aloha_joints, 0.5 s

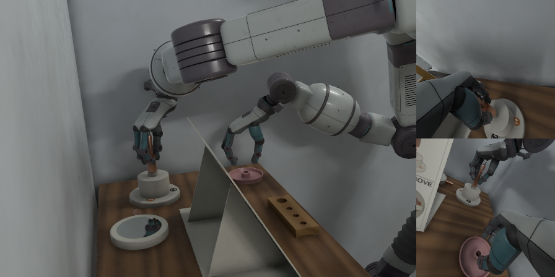R joints 3 16 1 136 8 -83 14, 471 -260 69, 1 0 -100, 100 -7 1, 44, tips 21 26 153, 34 90 155, 9 90 154. L joints 97 1 -100 73 59 -107 142, 730 -115 130, 0 1 -100, -36 -93 -1, 16, tips 21 -39 153, 34 -78 155, 9 -74 154. Torso joints 509. Base. Camera 386 1074 551, 14 -95 -29, -99 -13 -6
[1.695, 0.020, -1.741, 1.272, 1.029, -1.869, 2.471, 0.14, 0.021, -0.039, 0.153, 0.034, -0.078, 0.155, 0.009, -0.074, 0.154, 0.053, 0.284, 0.025, 2.377, 0.146, -1.441, 0.252, 0.37, 0.021, 0.026, 0.153, 0.034, 0.090, 0.155, 0.009, 0.090, 0.154, 0.509, 0.000, 0.000, 0.000]

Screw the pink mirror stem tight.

[1.803, 0.227, -1.892, 1.611, 0.797, -1.348, 1.837, 0.01, 0.023, -0.057, 0.148, 0.032, -0.067, 0.151, 0.008, -0.066, 0.151, 0.055, 0.284, 0.025, 2.376, 0.146, -1.442, 0.252, 0.37, 0.021, 0.026, 0.153, 0.034, 0.091, 0.154, 0.009, 0.091, 0.154, 0.509, 0.000, 0.000, 0.000]
